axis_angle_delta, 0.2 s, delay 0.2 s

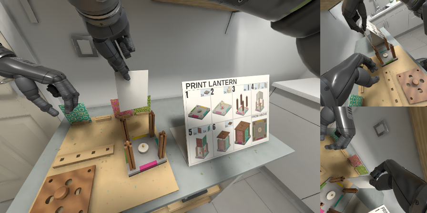R 499 22 302, 20 -32 -93, 94 32 9, 0, tips 15 41 124, 25 52 126, 6 54 125, -10 42 56, -22 42 51. L 487 200 211, -18 -14 -97, -24 97 -10, 16, tips 16 -31 125, 24 -62 126, 7 -63 126, -10 -40 66, -22 -39 60. Base. Head -10 21. Camera 215 -15 398, 80 -17 -58, -18 -98 5

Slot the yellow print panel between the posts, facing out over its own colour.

right position: 0.3 -0.8 -1.7; rotation: 0.00 0.00 -1.00 5.9; thumb: 0.3 1.8 -0.6; index: -0.4 -1.1 -0.4; middle: -0.1 -0.8 -0.4; ring: 0.0 0.0 0.0; little: 0.0 0.0 0.0
left position: 0.0 0.0 0.0; gripper: 1.7; thumb: 0.0 0.0 0.0; middle: 0.0 0.0 0.0; ring: 0.0 0.0 -0.1; little: 0.0 0.0 0.0
base: 0.0 0.0 0.0
